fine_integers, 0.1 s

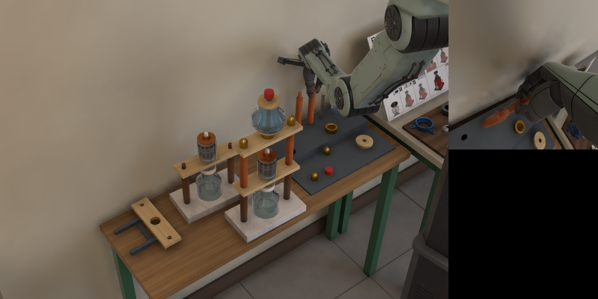R 608 -397 181, 1 0 -100, 38 -92 0, 12, tips 20 40 148, 32 71 150, 7 71 150, -13 49 75. Base. Camera -410 994 1509, 53 -51 -68, -71 -71 -2
60836,-39682,18148,-30788,-6158,-92,1165,2005,4030,14828,3153,7087,14994,735,7122,14958,-1342,4893,7467,0,0,0

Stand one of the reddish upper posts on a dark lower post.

60401,-39276,21439,-30815,-6020,-94,19,2151,5654,14321,2921,6196,14696,758,6391,14644,-1342,4891,7239,4,0,0
